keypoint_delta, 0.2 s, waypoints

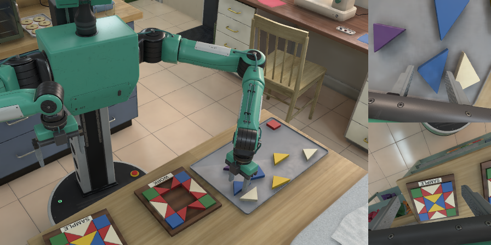R -334 811 855, 0 100 0, 86 0 50, 110. L 235 1047 982, 0 100 0, 66 0 -75, 55. Base. Camera 1853, 2 62 79, 100 -4 0

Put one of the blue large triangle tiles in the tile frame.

R500500500 L500500499490500513512500489 B500500500
